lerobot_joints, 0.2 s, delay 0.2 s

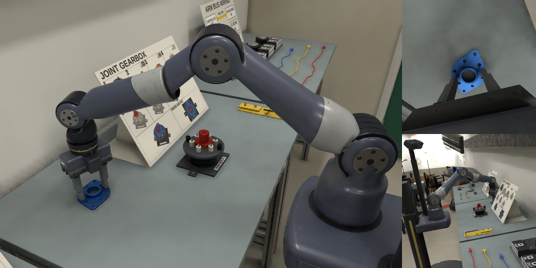R joints -19 63 46 0 71 40, 649 199 22, 0 0 -100, -36 -93 0, 56. Torso joints 489. Base. Camera 114 700 584, 36 -78 -51, -91 -42 0
{"j1.pos": -18.7, "j2.pos": 63.4, "j3.pos": 45.6, "j4.pos": -0.2, "j5.pos": 70.9, "j6.pos": 39.6, "grip.pos": 51, "t1.pos": 489.1, "forward.pos": 0.0, "left.pos": 0.0, "turn_left.pos": 0.0}

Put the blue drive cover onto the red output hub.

{"j1.pos": -18.7, "j2.pos": 63.5, "j3.pos": 45.5, "j4.pos": -0.2, "j5.pos": 71.1, "j6.pos": 39.6, "grip.pos": 31, "t1.pos": 489.1, "forward.pos": 0.0, "left.pos": 0.0, "turn_left.pos": 0.0}
